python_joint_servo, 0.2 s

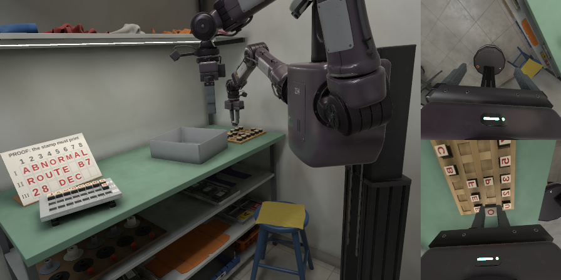R joints -30 124 -63 57 14 61 -106, 242 -802 114, 1 0 -100, -68 73 -1, 26. L joints 166 9 -124 105 -49 67 -172, 374 7 344, 0 0 -100, 0 -100 0, 110. Torso joints 668. Base. Camera 377 797 469, 1 -96 -27, -100 1 -8
right.servo_j([-0.515, 2.165, -1.097, 1.002, 0.240, 1.060, -1.852])
right.gripper.move(0.026)
left.servo_j([2.898, 0.164, -2.170, 1.831, -0.853, 1.178, -3.005])
left.gripper.move(0.110)
torso.move(0.668)
base.move(0.000, 0.000, 0.000)

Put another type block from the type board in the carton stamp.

right.servo_j([-0.465, 2.262, -1.098, 1.096, 0.195, 1.077, -1.763])
right.gripper.move(0.020)
left.servo_j([2.897, 0.164, -2.170, 1.830, -0.853, 1.178, -3.005])
